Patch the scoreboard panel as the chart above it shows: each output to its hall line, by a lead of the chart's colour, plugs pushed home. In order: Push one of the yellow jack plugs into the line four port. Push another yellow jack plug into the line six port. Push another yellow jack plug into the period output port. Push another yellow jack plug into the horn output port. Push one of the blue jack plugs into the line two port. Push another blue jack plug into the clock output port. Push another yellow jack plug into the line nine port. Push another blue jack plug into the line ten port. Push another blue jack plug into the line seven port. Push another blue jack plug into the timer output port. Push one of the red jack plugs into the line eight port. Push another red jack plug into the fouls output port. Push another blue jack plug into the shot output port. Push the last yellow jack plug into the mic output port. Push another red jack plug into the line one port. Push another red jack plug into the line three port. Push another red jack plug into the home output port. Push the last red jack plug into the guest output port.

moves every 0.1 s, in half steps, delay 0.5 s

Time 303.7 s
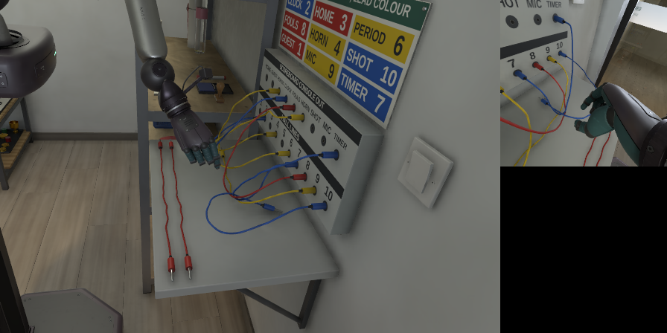C530 R496613437537591521549500413012t515527625i515567625m506543574r490541566l478539560e430497493

R509520501
hold
hold
hold
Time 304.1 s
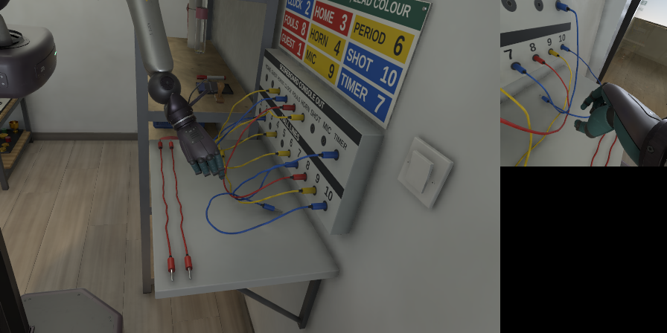C530 R499619438537591521549500413012t515527625i515567625m506543574r490541566l478539560e432505494

hold
hold
hold
R500498496
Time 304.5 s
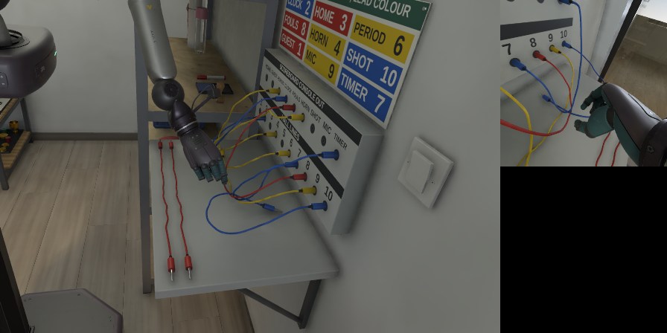C530 R501622438537591521549500413012t515527625i515567625m506543574r490541566l478539560e433508494

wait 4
R500510494500496500500
R502522489500492500500
R504534483500490500500
R505538481500490500500
R504538483500492500500
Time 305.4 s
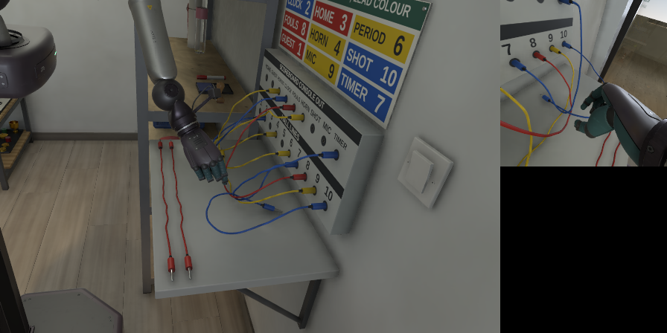C530 R501622438537591521549500413012t515527625i515567625m506543574r490541566l478539560e433507494

R502534489
R500528494
R499520498
hold
